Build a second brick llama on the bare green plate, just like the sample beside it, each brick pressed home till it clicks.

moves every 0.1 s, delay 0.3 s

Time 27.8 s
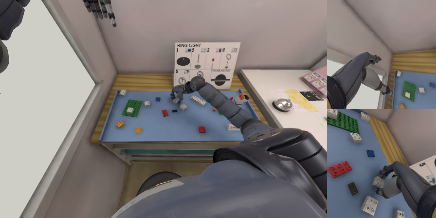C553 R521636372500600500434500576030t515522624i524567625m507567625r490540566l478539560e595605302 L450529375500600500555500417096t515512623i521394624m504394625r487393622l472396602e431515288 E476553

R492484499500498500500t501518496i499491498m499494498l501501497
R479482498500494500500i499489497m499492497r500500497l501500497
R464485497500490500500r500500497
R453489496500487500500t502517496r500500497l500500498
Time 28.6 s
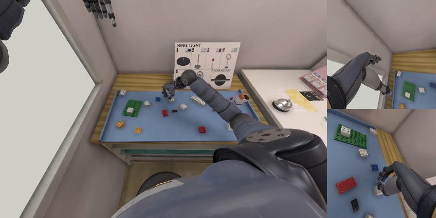C553 R502628371500600500422500562001t516541620i523555623m506559622r490540560l479540555e582606312 L450529375500600500555500417096t515512623i521394624m504394625r487393622l472396602e431515288 E476553

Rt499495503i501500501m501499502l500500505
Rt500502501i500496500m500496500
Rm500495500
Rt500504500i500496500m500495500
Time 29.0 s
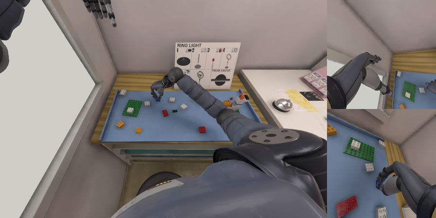C553 R490627370500600500415500553008t515535624i524557625m507559625r490540566l479539559e573606317 L451529375500600500555500417096t515512623i521394624m504394625r487393622l472396602e432515288 E476553

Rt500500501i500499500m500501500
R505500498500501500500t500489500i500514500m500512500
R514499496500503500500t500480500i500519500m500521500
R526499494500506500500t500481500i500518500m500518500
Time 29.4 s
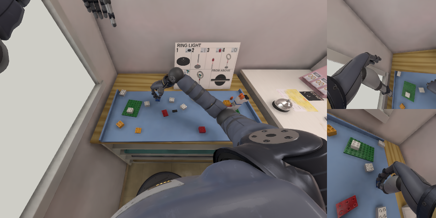C553 R490627370500600500415500553000t515539624i524552625m507554625r490540566l479539560e573606316 L450529375500600500555500417096t515512623i521394624m504394625r487393622l472396602e431515288 E476553

R535498492500508500500t500488500i500513500
R541498490500510500500
R546498488500511500500
R548500488500511500500i500501500
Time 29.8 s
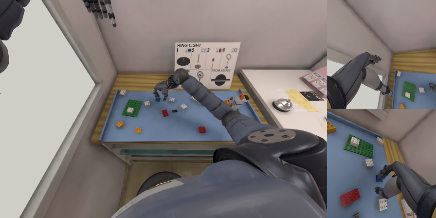C553 R500627368500600500420500559039t515519625i524572625m507575625r490540566l479539560e582606312 L450529375500600500555500417096t515512623i521394624m504394625r487393622l472396602e431515288 E476553

R548501488500511499500
R543504489500510499500
R537508490499508500500
R525514493499506500500
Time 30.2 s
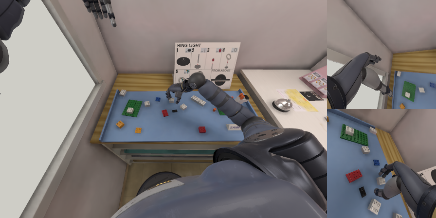C553 R520627363500600501431499572043t515518625i524576625m507575625r490540566l479539560e600601301 L450529375500600500555500417096t515512623i521394624m504394625r487393622l472396602e431515288 E476553

R513519497
R504518499
R501514500
R500508500
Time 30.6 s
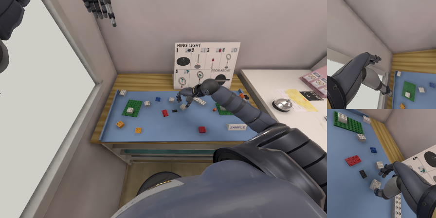C553 R531632360500600500437500578043t515517625i524576625m507575625r490540566l479539560e609598292 L450529375500600500555500417096t515512623i521394624m504394625r487393622l472396602e431515288 E476553

R500504500
hold
hold
hold
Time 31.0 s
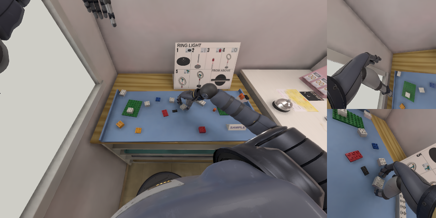C553 R532636360500600500437500578043t515518625i524576625m507575625r490540566l479539560e608599291 L450529375500600500555500417096t515512623i521394624m504394625r487393622l472396602e431515288 E476553

R500500499t500506500i500495500m500495500
hold
R501500499i500495500
Rt500505500i500495500m500495500
Rt500504500i500495500
Rt500504500i500495500m500495500
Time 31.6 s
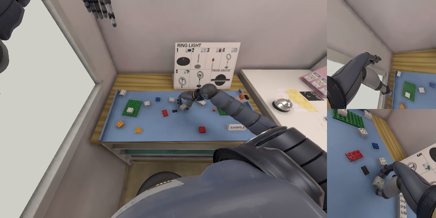C553 R532636359500600500437500578034t515522625i524572625m507571625r490540566l479539560e609599291 L450529375500600500555500417096t515512623i521394624m504394625r487393622l472396602e431515288 E476553

Rt500503499i500499500m500499500
R499498500t500510498i499497499m499497499r500500498l500500498
R497492500t501517495i499494498m499494497r500500497l501500497
R492485500501498500500t501518495i499492498m499492497
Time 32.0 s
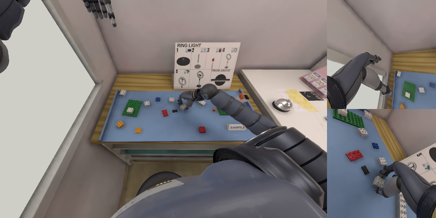C553 R532636359500600500437500578029t515524625i524568626m507568626r490540566l479539560e609599290 L450529375500600500555500417096t515512623i521394624m504394625r487393622l472396602e431515288 E476553

R479483502501495500500i499490498m500491497r500500497l501501497
R465485503500491500500r500500497
R454489504499489500500l500500498
R448493505500487500500r500500497l500500498
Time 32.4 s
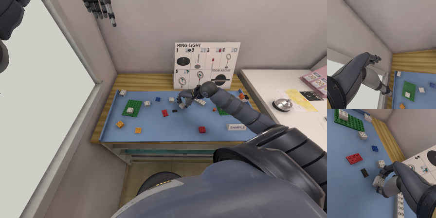C553 R528631360500600501435499576027t515527624i524568625m506568625r490540563l479539557e606599294 L450529375500600500555500417096t515512623i521394624m504394625r487393622l472396602e431515288 E476553

R446495505500486500500
R446496505500486500500r500501497l500501498
R447496504500487501500
R447497504500487501500
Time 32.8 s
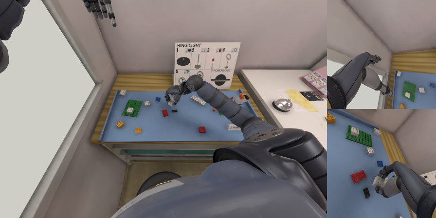C553 R507628362500600500422500562026t515526624i524568626m506568625r490540559l479540554e590605307 L450529375500600500555500417096t515512623i521394624m504394625r487393622l472396602e431515288 E476553

R446497504500487500500r499501498l500501498
R446498505501487500500
R447498505501487501500
R449499504500487501500r500502499
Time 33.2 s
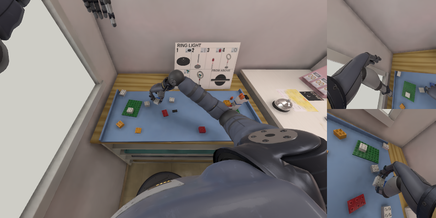C553 R484627364500600500411501546026t515526624i524568626m506568625r490541557l478541552e570606318 L450529375500600500555500417096t515512623i521394624m504394625r487393622l472396602e431515288 E476553

R453501504500488500500
R458503504500489500500
R466507503501491501500
R475510501501494501500
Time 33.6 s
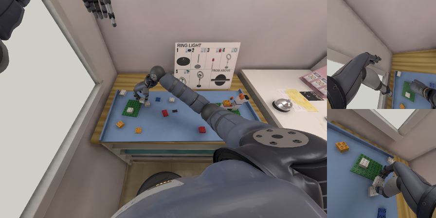C553 R462627366501600500404501528026t515526624i524568626m506568625r490543556l478542551e551603324 L450529375500600500555500417096t515512623i521394624m504394625r487393622l472396602e431515288 E476553

R486510501500497501500
R495508501
R500506500
R501504499
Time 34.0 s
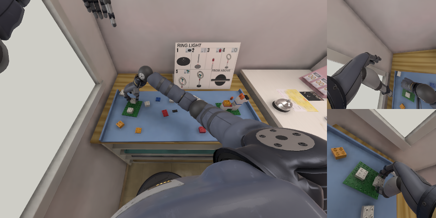C553 R451630367500600500402500518026t515526624i524568626m506568625r490543556l478542551e540601325 L450529375500600500555500417096t515512623i521394624m504394625r487393622l472396602e431515288 E476553

hold
R500500500
hold
hold
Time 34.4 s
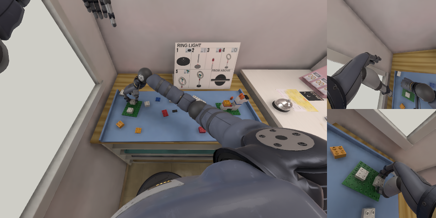C553 R451632367500600500402500518026t515526624i524568626m506568625r490543556l478542551e540601324 L450529375500600500555500417096t515512623i521394624m504394625r487393622l472396602e431515288 E476553

R500500500
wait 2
R501501500500500501500
R501502500499500502500
R501504500499500502500
R501505500
R501504500
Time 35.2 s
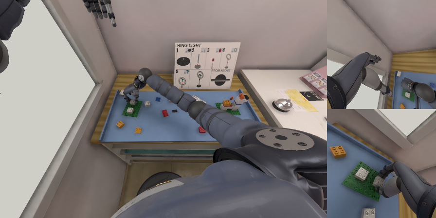C553 R451633367499600500402499518026t515526624i524568626m506568625r490543556l478542551e541602324 L450529375500600500555500417096t515512623i521394624m504394625r487393622l472396602e431515288 E476553

R500502500
Rt503517496i499491497
R500501500
hold
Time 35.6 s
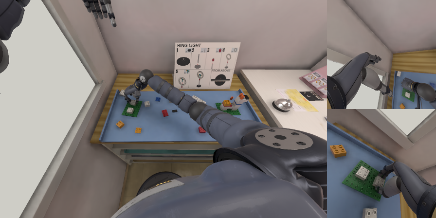C553 R451634367497600499402497518026t515526624i524568626m506568625r490543556l478542551e541603324 L450529375500600500555500417096t515512623i521394624m504394625r487393622l472396602e431515288 E476553

hold
R500504499t503525492i498488497m499489496
R500507499t503526491i498487496m499488495
R501509499t503527491i498486496m499487495
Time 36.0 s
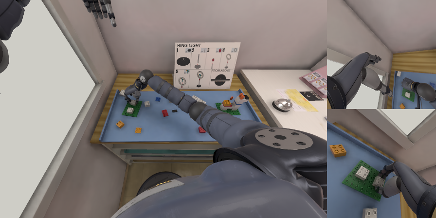C553 R451634367497600499402497518026t515526624i524567625m506567625r490543556l478542551e541603324 L450529375500600500555500417096t515512623i521394624m504394625r487393622l472396602e431515288 E476553

R501510499
hold
R501509500
hold
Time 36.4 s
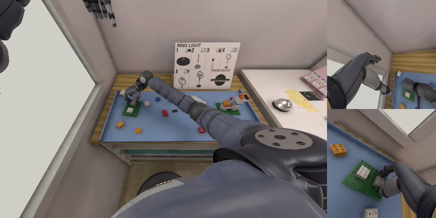C553 R451635367497600499402497518026t515527624i523567625m506567625r490543556l478542551e541603323 L450529375500600500555500417096t515512623i521394624m504394625r487393622l472396602e431515289 E476553

hold
R500506500500500500500t502513497i499493498m500493498
R499503500t500499500i500499500m500499500
R499502500t500499500i500502500m500501500
Rt500498500i500503500m500503500
Rt500498500i500504500m500504500
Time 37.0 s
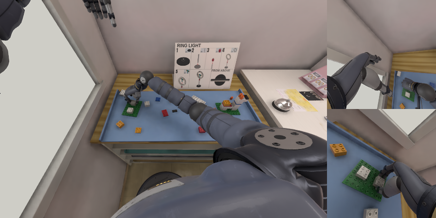C553 R451635367497600500402497518027t515525624i523567625m506567625r490543556l478542551e541603323 L450529375500600500555500417096t515512623i521394624m504394625r487393622l472396602e431515289 E476553

R500500500t500494500i500506500m500507500r500499502l500499501
R500492500t501493500r500497503l501497503
R502482500t501493500r500498506l501498505
R513474501500497500500t500498500i500502500r500499504
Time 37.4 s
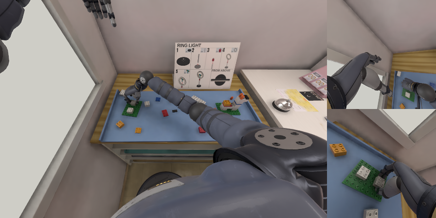C553 R451635367497600500402497518033t514523624i523571625m506571625r490543556l478542551e541603323 L450529375500600500555500417096t515512623i521394624m504394625r487393622l472396602e431515288 E476553

R526473501500493500500l500500502
R539478502500489500500t500501500m501500500r500500502l500500502
R548487503500487499500
R553495503500486499500r500500502
